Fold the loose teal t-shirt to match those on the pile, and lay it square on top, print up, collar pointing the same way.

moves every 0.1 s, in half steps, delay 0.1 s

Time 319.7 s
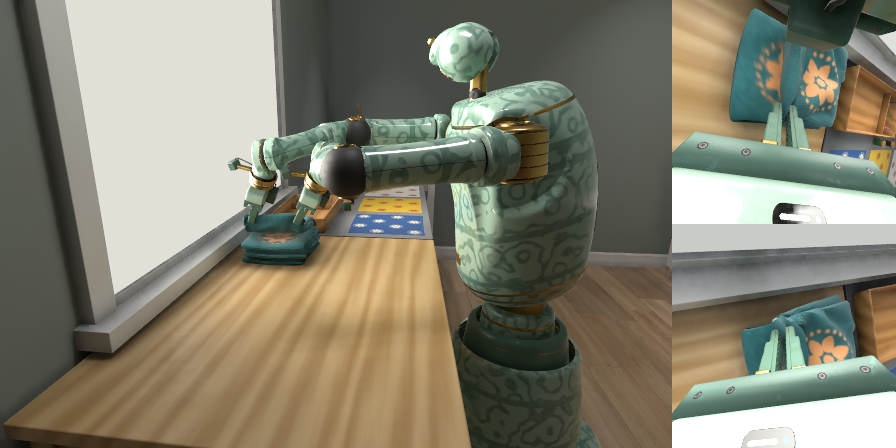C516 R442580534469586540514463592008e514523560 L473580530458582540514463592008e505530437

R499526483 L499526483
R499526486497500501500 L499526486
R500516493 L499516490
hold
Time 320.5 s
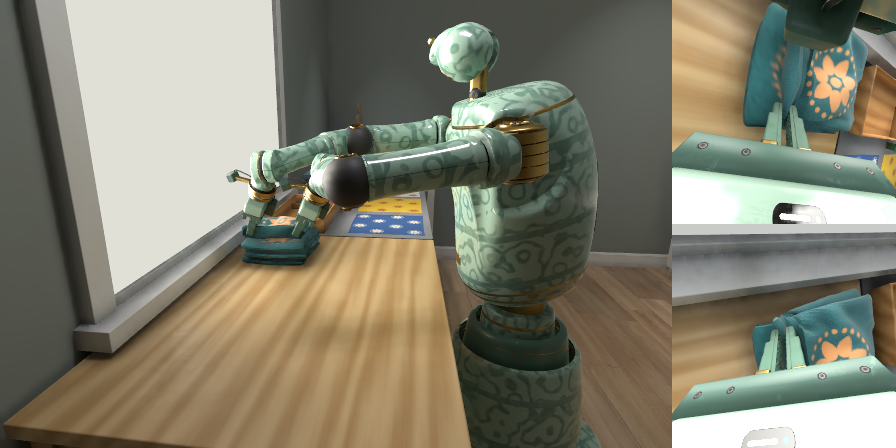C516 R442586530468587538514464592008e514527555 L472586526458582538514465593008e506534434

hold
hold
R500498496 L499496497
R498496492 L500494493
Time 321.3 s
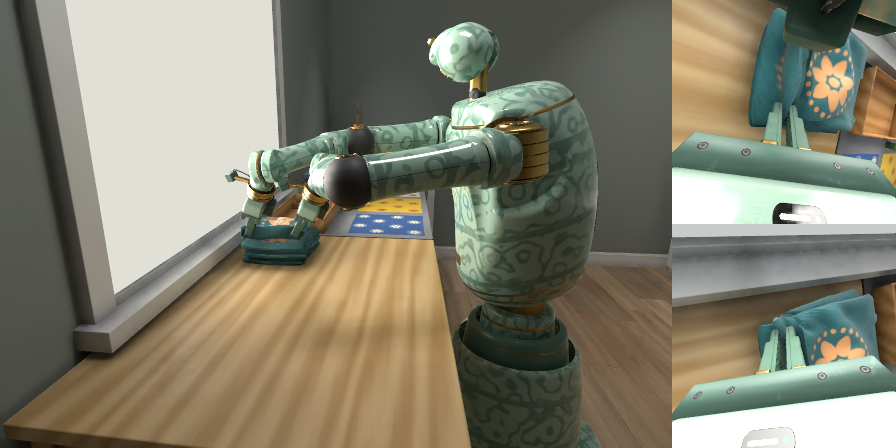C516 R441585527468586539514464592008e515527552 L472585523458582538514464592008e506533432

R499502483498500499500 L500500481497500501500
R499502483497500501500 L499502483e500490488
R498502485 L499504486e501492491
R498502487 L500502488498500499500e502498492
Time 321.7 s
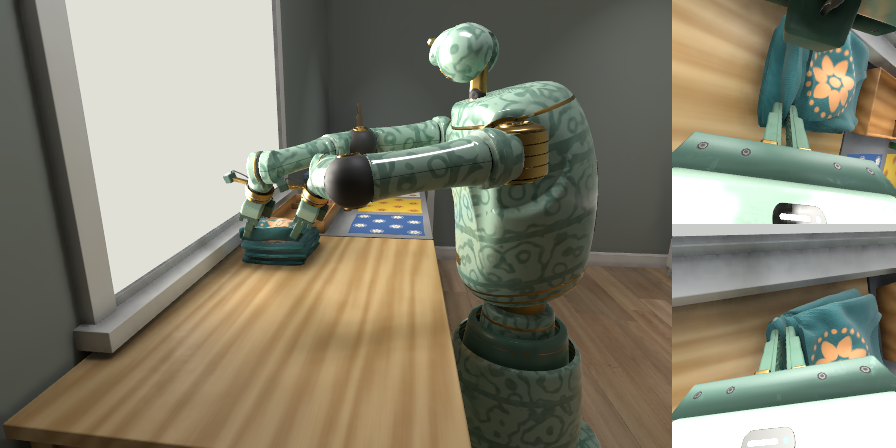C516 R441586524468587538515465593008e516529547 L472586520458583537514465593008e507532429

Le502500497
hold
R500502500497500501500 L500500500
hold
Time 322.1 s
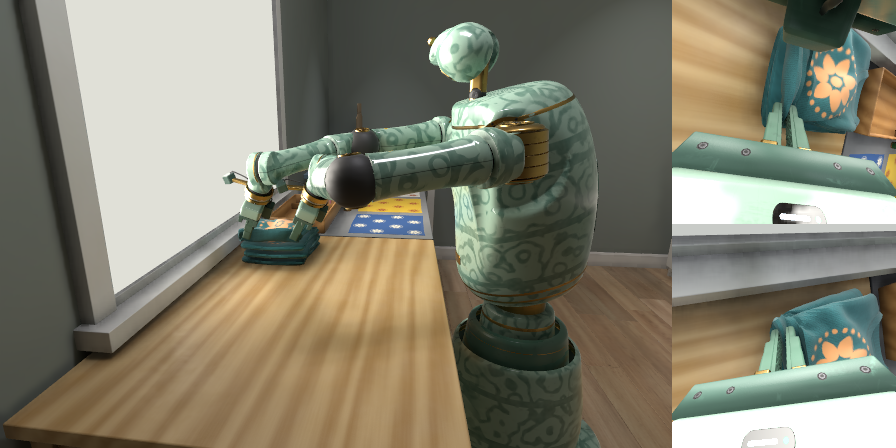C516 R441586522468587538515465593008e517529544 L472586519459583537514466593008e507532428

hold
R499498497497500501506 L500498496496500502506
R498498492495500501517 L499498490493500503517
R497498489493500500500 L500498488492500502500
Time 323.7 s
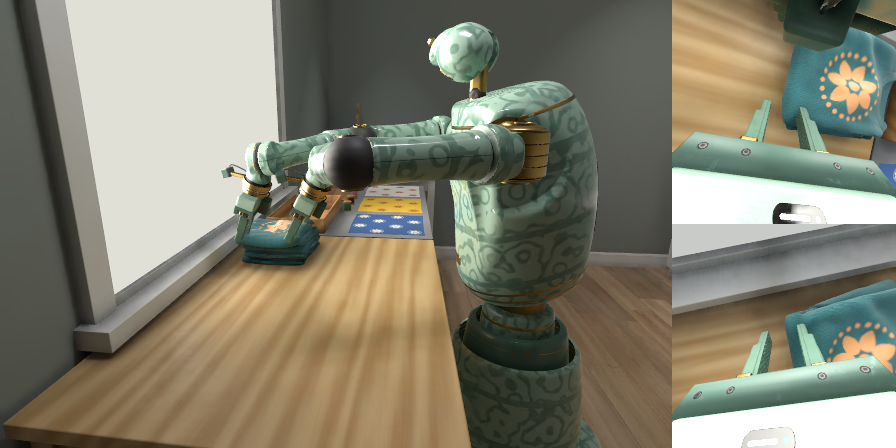C516 R439583513465592519516486598037e516527546 L470582509455587520516486598037e507525428

R503462495492500502503e493472526 L504464493492500502503
R503458495493500500500 L503460495493500500500
R503458495493500500500 L502458497493498500500
R505460496492500502500 L504458498492498502500
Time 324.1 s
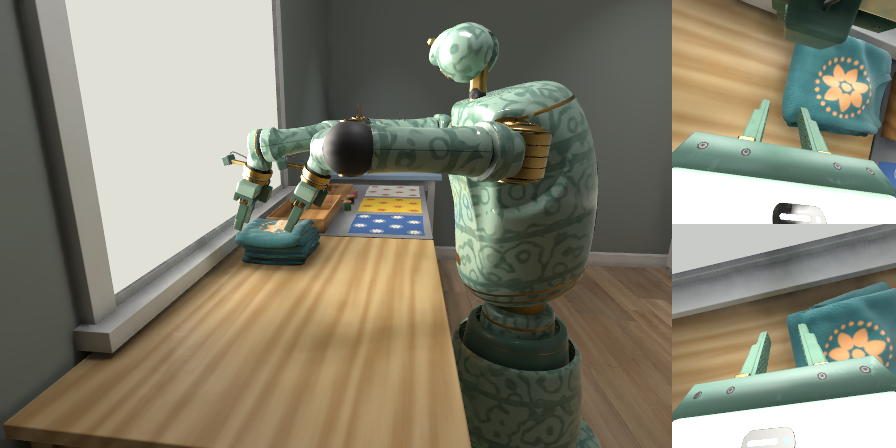C516 R440575512464592514515491598040e515522551 L471575508455588515516492598040e506519429

R504460500492500502500 L507460500490500501500
R506460501490500501500 L506462501490500501500
R506460501490500501500 L504462500492500502500
R506460501492500502500 L505460503492500502500
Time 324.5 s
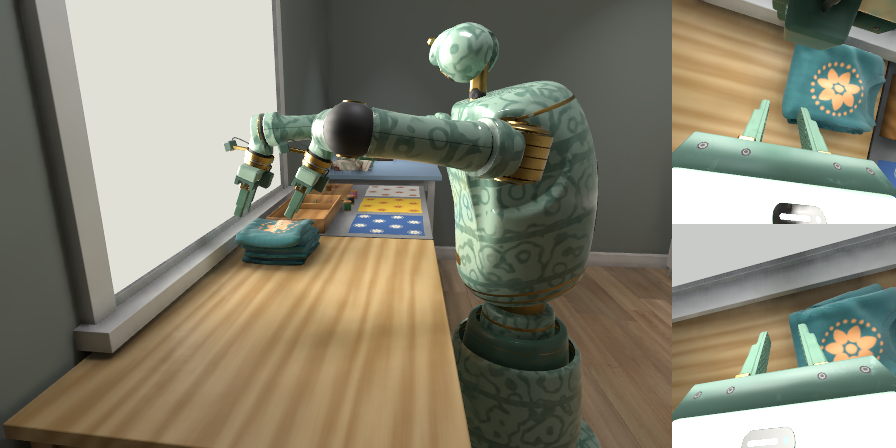C516 R441567512463593508516498599040e514517556 L471567508454588509515498599040e507512432

R507458504493500500500 L509458505492500502500
R509458505493500500500 L509458505492500502500
R509458505492500502500 L509458505490500501500
R508458507492500502500e505474531 L508458507491500499500
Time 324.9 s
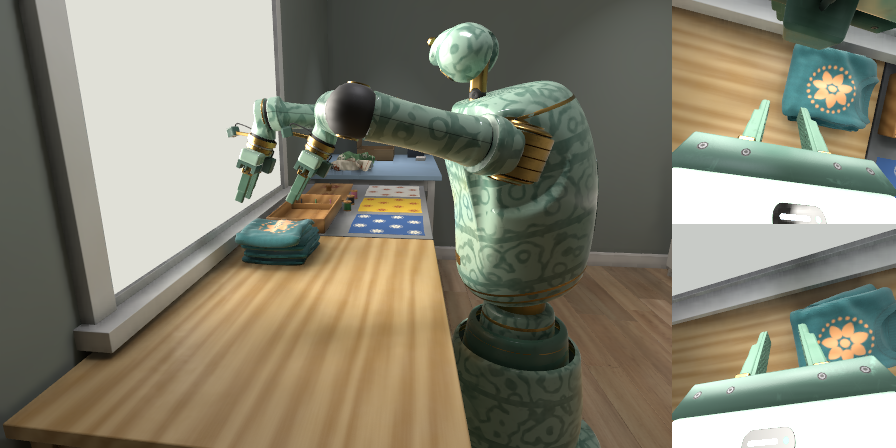C516 R442558513462593503516504599040e514513562 L473558509452588504515504599040e507505435

R509460508490500501500 L509460508493500500500
R506474506 L506474506495500501500
L503490502
R501498498
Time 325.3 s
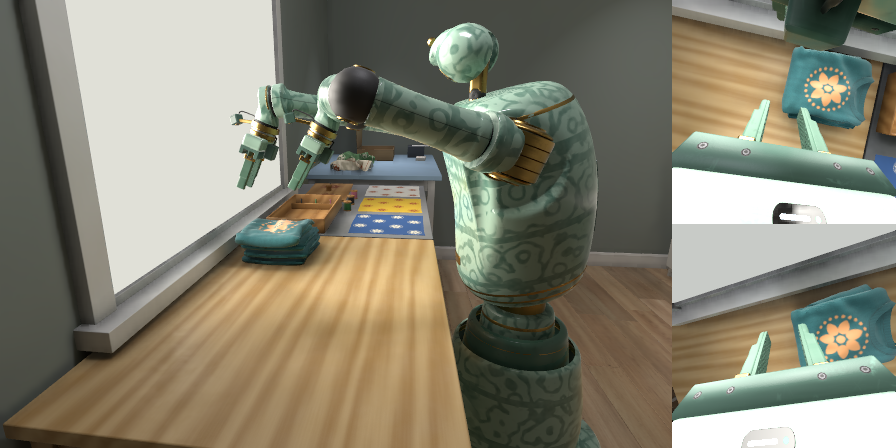C516 R443552514462592498516509598040e515509567 L474552510452588499515509598040e509498439

hold
hold
hold
R506502509501496498503 L503498490500500500505
R514506520503492495505 L507496481503500499513
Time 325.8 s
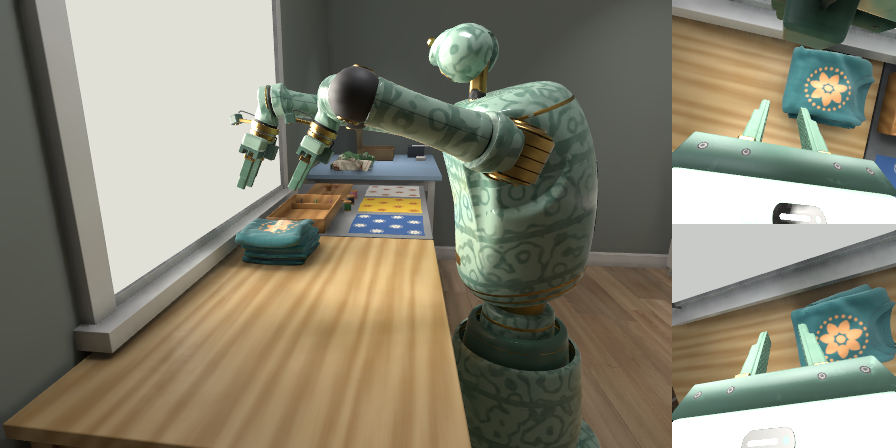C516 R443552514462592498516509598040e515509567 L474552510452588499515509598040e509498439

R519508530504490493500 L509494473
R522510532504488493504 L511492467501500498511
R523514535505486491500 L514492462502500497500
R527516537505486489503 L517492457504500498511
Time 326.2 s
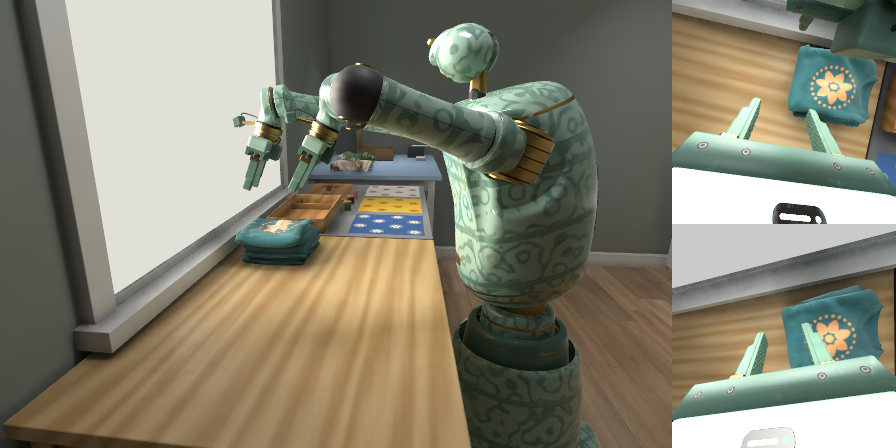C516 R446553519465594498509506599049e515509574 L475551505453588501516508598064e510498433

R528518538505484489500 L517492452504500498500
R530520539506482490504 L516492451502500497512
R530524539507482488500 L516490451503500495500
R530526535506482487504 L517490449503498495510
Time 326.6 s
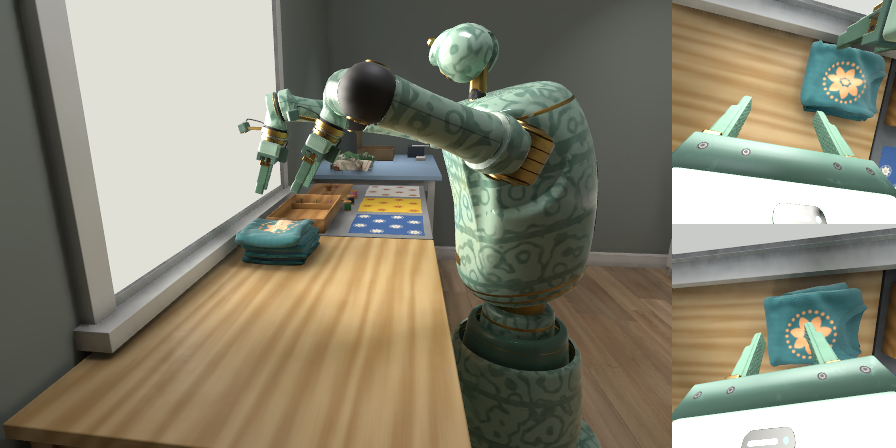C516 R451557528472596498497501600056e515512583 L479549495454589503516505599087e513498422

R530526532506480487500 L516492451502498497500
R529528529507478488504 L515492455502500497508
R529530525507476488500 L515494460
R531534519507474485504e504512516 L513494463503500499505
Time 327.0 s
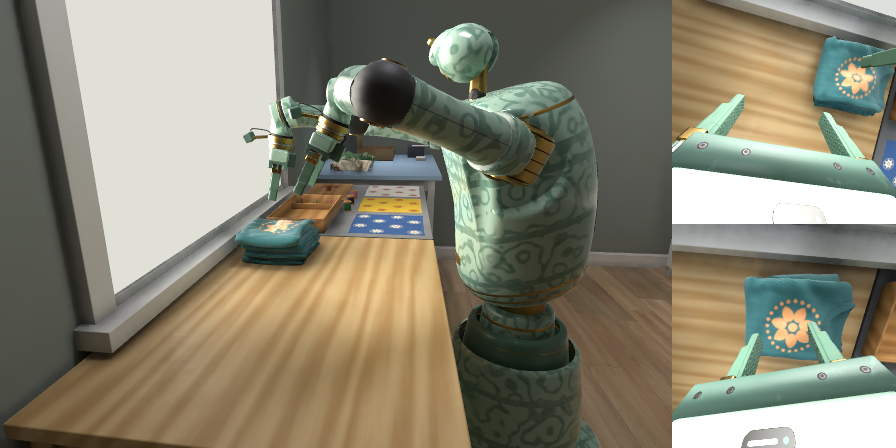C516 R457563535481598499483498598064e516515590 L482548485457590505516502599105e518498411

R530536516505474484500 L511494470503500499500
R529536513504474486500 L507494476501500498500
R525538513505478489500 L504496486
R518538509502484492500
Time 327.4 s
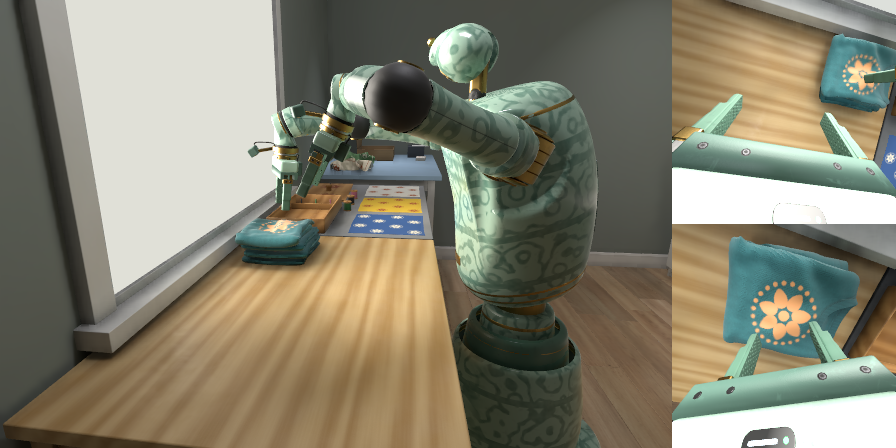C516 R463571538491600500464497593068e517518593 L484547478458590507516500599110e522500404

R511536505500490496500
R506532501501496498503
R503530499
R501528498
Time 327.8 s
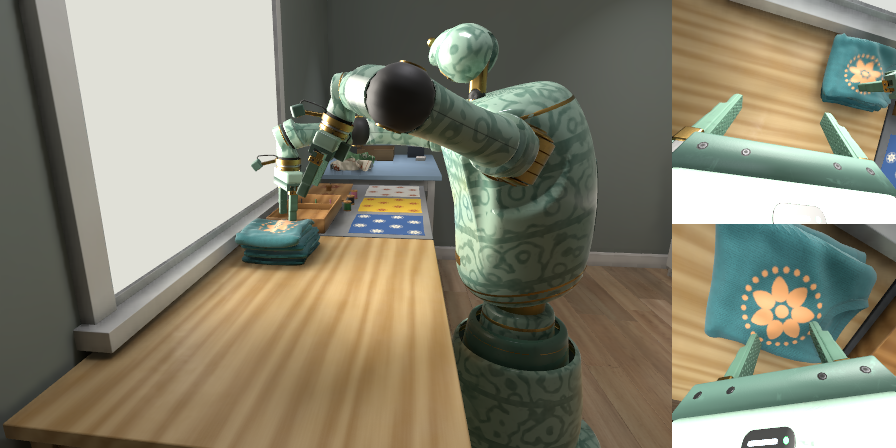C516 R466579540495600501456497590071e517523594 L485547478458590507516500599110e522500404

R502526501500500500500
R502522501
R500518500500500500497
R500516500
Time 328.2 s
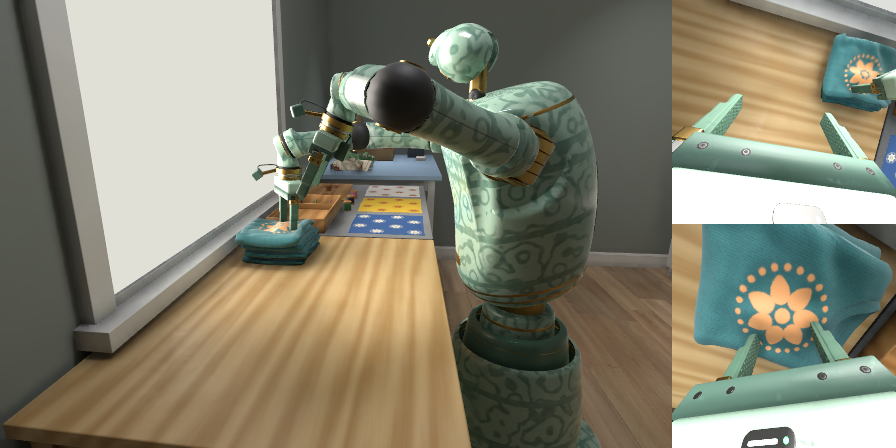C516 R466585540495600501456497590071e517527594 L485547478458590507516500599110e522500404

hold
R502502501
hold
hold
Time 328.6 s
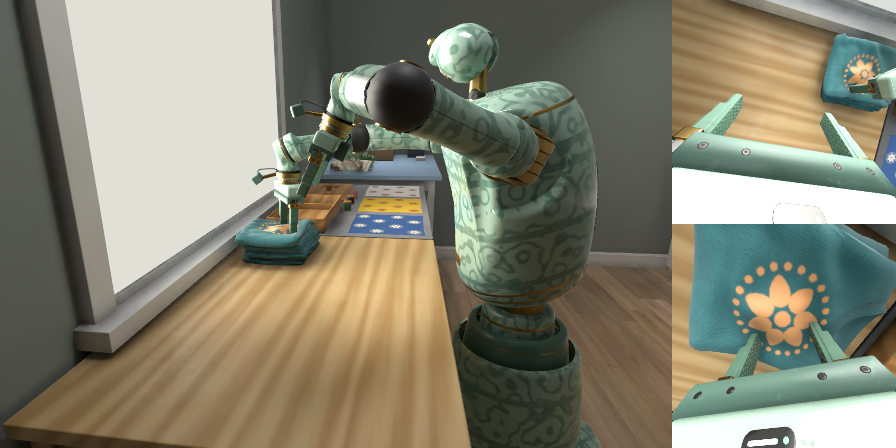C516 R466587540495600501456497590068e517528594 L485547478458590507516500599110e522500404

R500500500500500500503
R500500500500500500503
R501498498500500500497
hold
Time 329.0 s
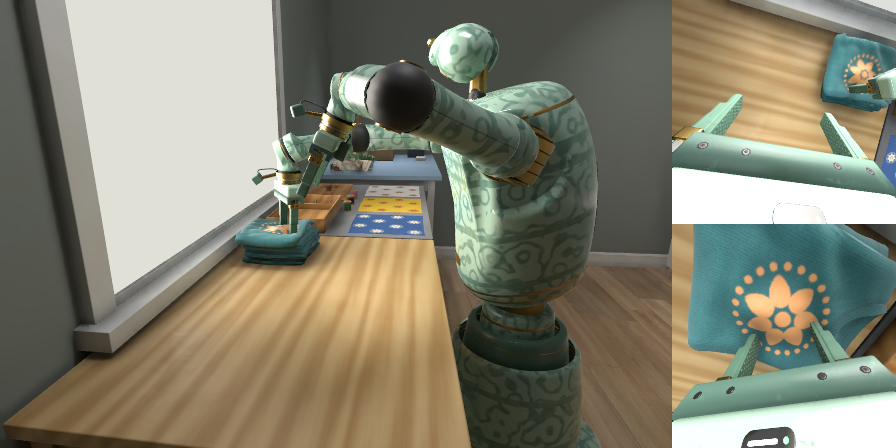C516 R466587540495600501456497590071e517528594 L485547478458590507516500599110e522500404

hold
R502500501
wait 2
R500504500500500500503
R500508500
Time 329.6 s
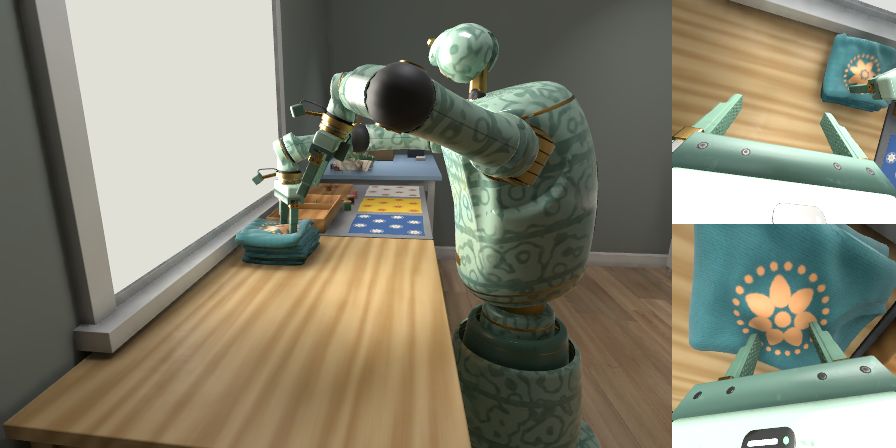C516 R466587540495600501456497590069e517528594 L485547478458590507516500599110e522500404

R500512500500500500497
R500512500
R500516500
R502498501
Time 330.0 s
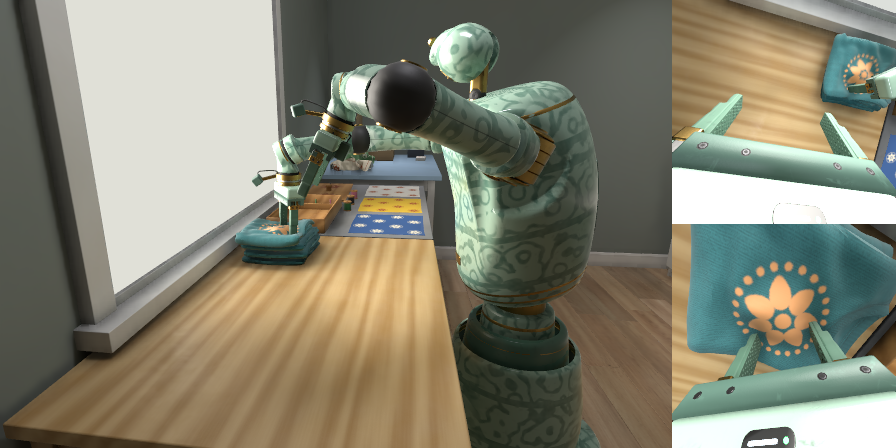C516 R466588540495600501456497590068e517529594 L485546478458590507516500599110e522500404

hold
R500502500
R500502500502500501503
hold
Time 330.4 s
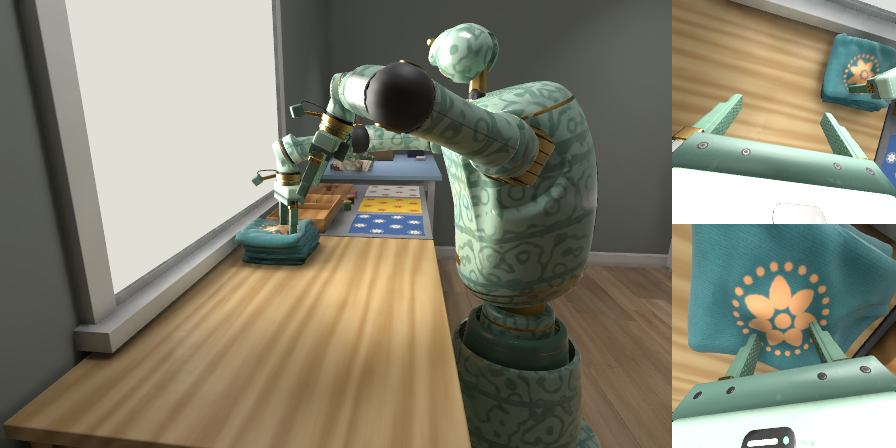C516 R466588540495600501456497590068e517529594 L485547478458590507516500599110e522500404

hold
hold
hold
R503494499
R503486499
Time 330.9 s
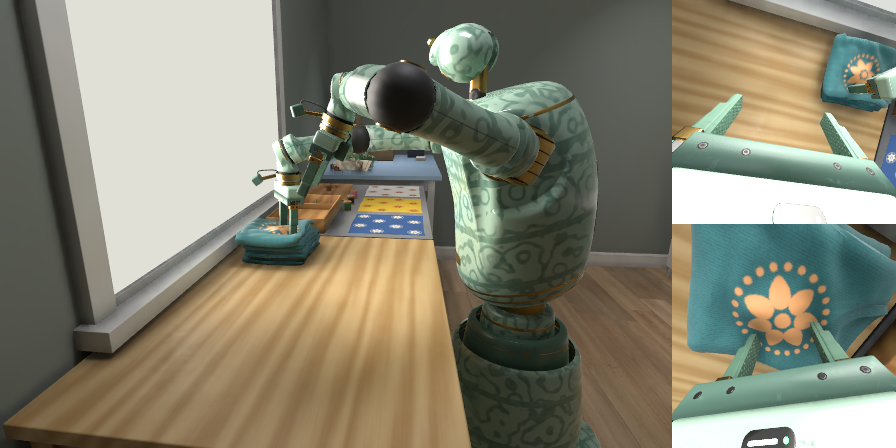C516 R466588540495600501456497590070e517529594 L485547478458590507516500599110e522500404

R502478501499500502497
R502472501499502502500
R502466501499504502503
R502462501501504503505
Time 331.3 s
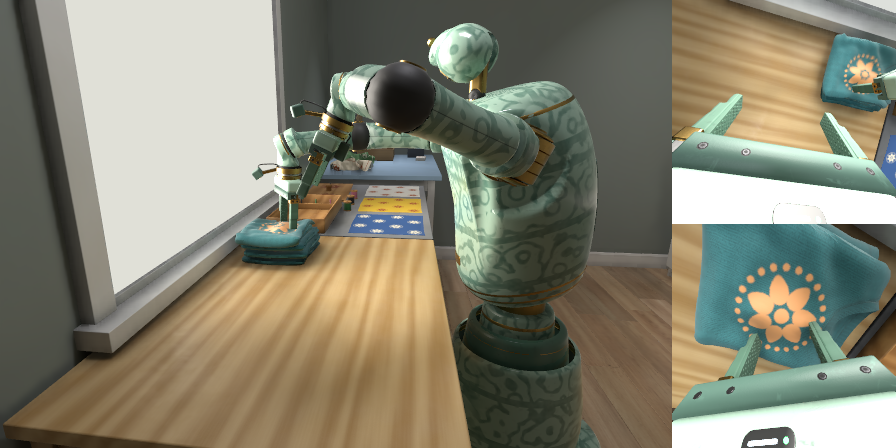C516 R466583540494600501457497590068e517527595 L485547478458590507516500599110e522500404

R502458501501504503500
R501454503501506503508
R500450507501508503500
R501448510500512504506
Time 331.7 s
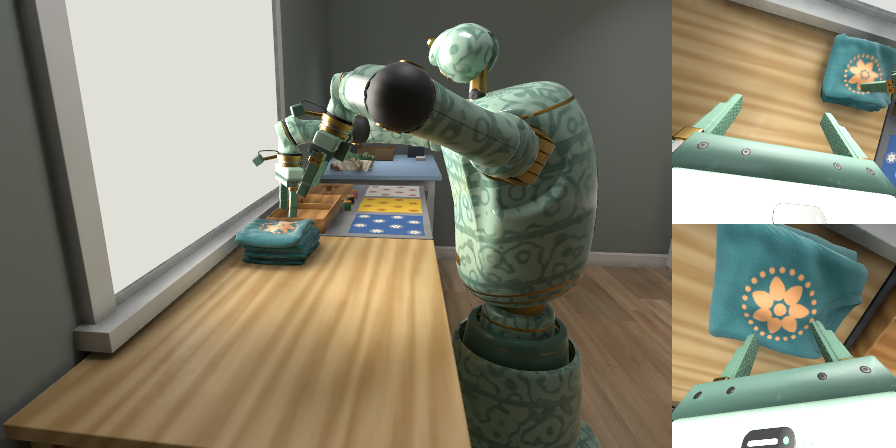C516 R466574540492600501460496592076e518522595 L485547478458590507516500599110e522500404

R500446519498518508500
R501446526498524508508
R501446533497528510500
R500448535495530511508
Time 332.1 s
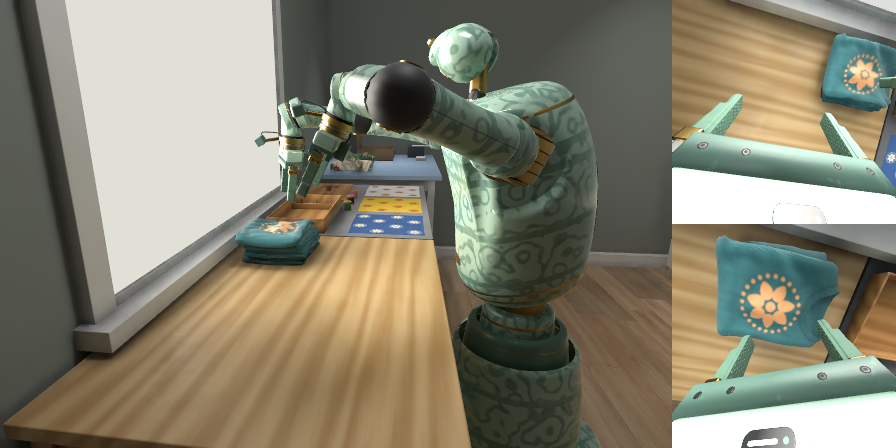C516 R466563545487599501474495596090e520515599 L485547478458590507516500599110e522500404

R499448539495532511500
R498452541497534510508
R499456539497532510500
R501460538497528510505
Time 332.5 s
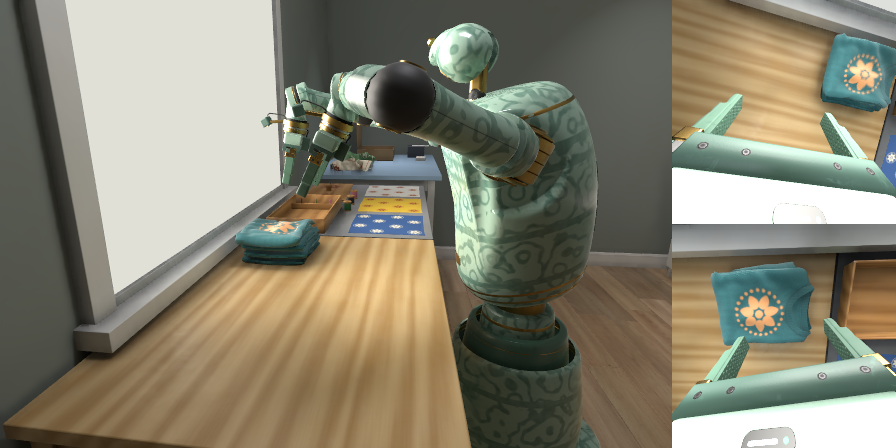C516 R465552553480598502498497600106e524508606 L485547478458590507516500599110e522500404

R499466532497524510500
R501472526498520508500
R501484514500512504500
hold
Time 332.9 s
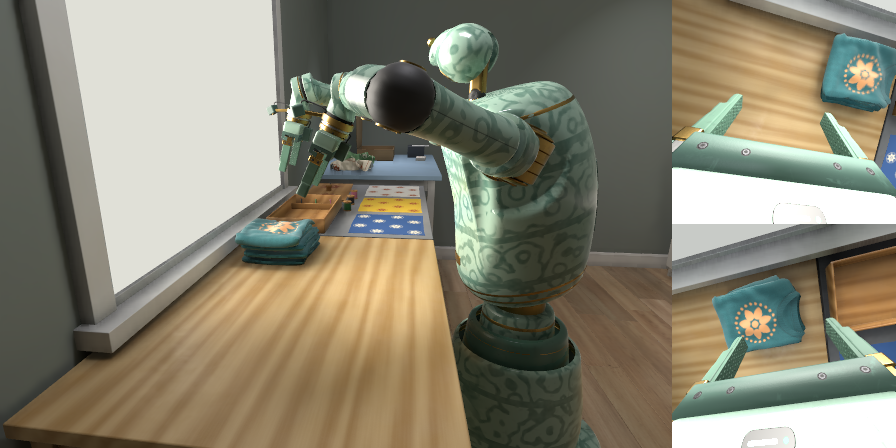C516 R465546559474596504515500599110e528504610 L485547478458590507516500599110e522500404

hold
hold
hold
hold
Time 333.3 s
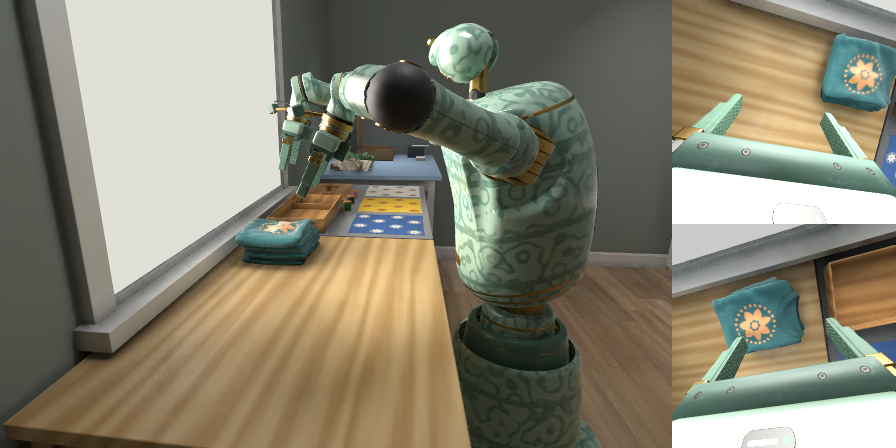C516 R465546560474596504515500599110e528504610 L485547478458590507516500599110e522500404

hold
hold
hold
hold
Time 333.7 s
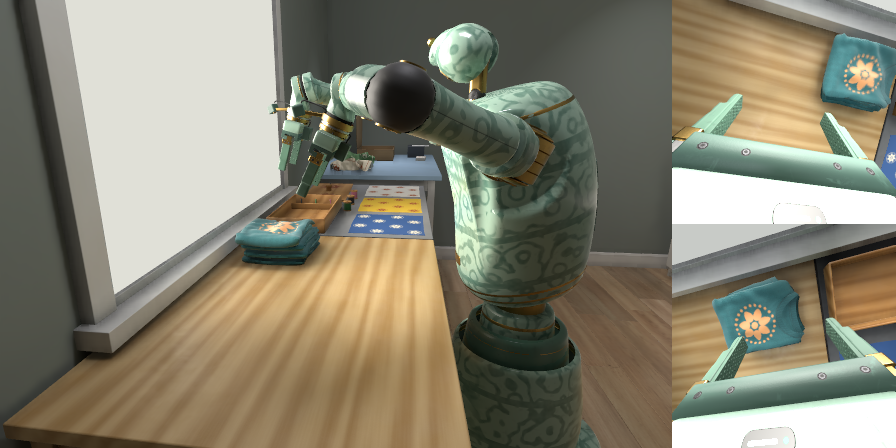C516 R465546560474596504515500599110e528504610 L485547478458590507516500599110e522500404

done
